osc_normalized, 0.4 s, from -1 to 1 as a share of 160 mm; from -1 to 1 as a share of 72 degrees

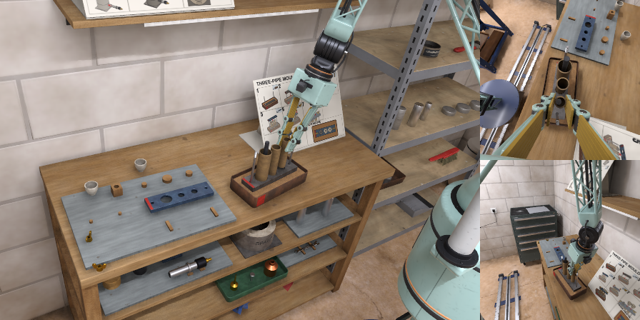R 608 194 163, -5 32 -95, 99 17 1, 26. Camera -273 1015 947, 65 -47 -59, -51 -85 11

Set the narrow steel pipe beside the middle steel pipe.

[0.002, -0.001, -0.071, 0.000, -0.005, 0.002, 0.99]
